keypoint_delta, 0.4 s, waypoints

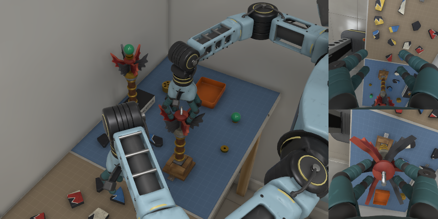R 55 832 865, 0 100 0, -96 0 27, 41, tips 19 -28 131, 19 28 131, -19 28 131, -19 -28 131. L -81 737 515, 0 100 0, -93 0 36, 56, tips 18 36 131, 19 -36 131, -19 -36 131, -19 36 131. Base. Camera 1107, 0 68 73, 100 0 0

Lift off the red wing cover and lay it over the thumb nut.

R500500500491500504510500498t500505500i500495500m500495500r500505500 L500500500496500502504500498t500501500i500499500m500501500r500499500 B500500500
